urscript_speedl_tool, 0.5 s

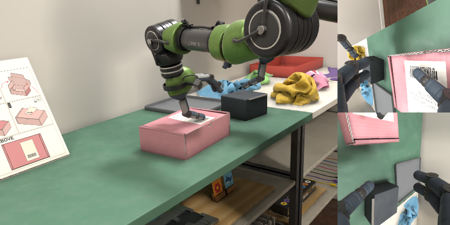R 198 198 1150, -57 71 42, -56 -71 43, 66, tips 0 -42 145, 12 41 147, -12 41 146. L 95 256 1041, 66 62 42, -53 78 -33, 72, tips 0 41 145, 12 -48 146, -12 -47 147. Base. Camera 1189, -1 26 97, 100 6 0

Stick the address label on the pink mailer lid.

speedl(in_tool([0.000, 0.000, -0.003, 0.00, 0.00, 0.00]), a=5) # right
rq_move(120) # right
set_thumb([0.000, 0.000, 0.000]) # right
set_index([0.000, 0.000, 0.000]) # right
set_middle([0.000, 0.000, 0.000]) # right
speedl(in_tool([0.001, -0.001, 0.000, 0.00, 0.00, 0.00]), a=5) # left
rq_move(56) # left
set_thumb([0.000, 0.026, -0.005]) # left
set_index([0.000, 0.000, 0.000]) # left
set_middle([0.000, 0.000, 0.000]) # left
set_base([0.000, 0.000, 0.000])
